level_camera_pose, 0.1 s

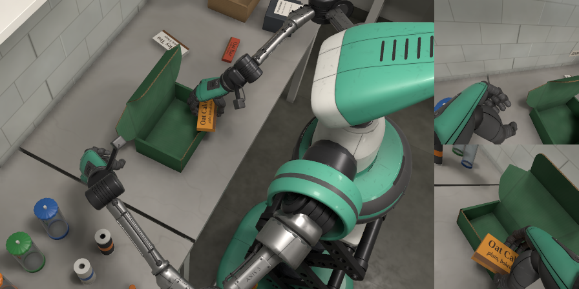R 46 1203 838, 2 100 -1, -100 2 6, 51, tips 15 12 124, 21 78 125, 4 79 125, -12 79 122, -28 90 109. L -191 1077 599, 36 77 53, 88 -10 -46, 30, tips 15 -24 124, 21 -69 125, 4 -69 125, -12 -70 122, -28 -72 109. Base. Camera 1321, 5 85 52, 100 -6 0
R511801460502600499400502506051t500500500i500500500m500500500r500500500l500500500 L452769400536577553588490454030t500500500i500500500m500500500r500500500l500500500 B500500500

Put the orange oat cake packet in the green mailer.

R502800456501600499402502521036t501508500i500495499m500498500r500499500 L452769400536576553588490454030
